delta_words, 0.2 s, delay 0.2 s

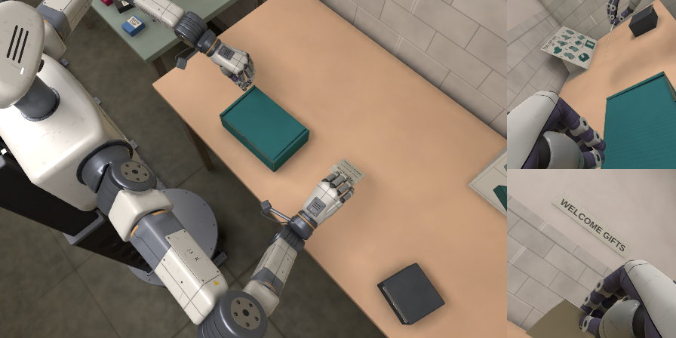R 159 938 351, 62 47 62, 33 -88 33, 0, tips 15 44 124, 22 54 125, 5 54 125, -12 48 120, -28 52 110. L -100 959 671, 28 95 -15, -84 31 44, 0, tips 14 -40 124, 21 -50 126, 4 -50 125, -13 -51 122, -27 -53 109. Camera 1933, -7 92 38, 100 7 0

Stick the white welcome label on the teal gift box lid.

R left 83 up 2 away 79 tipaway 3 tipright 4t503515494i498488495m500491495r500500500l500501500 L right 0t501497499i500502499m500501500l500500500
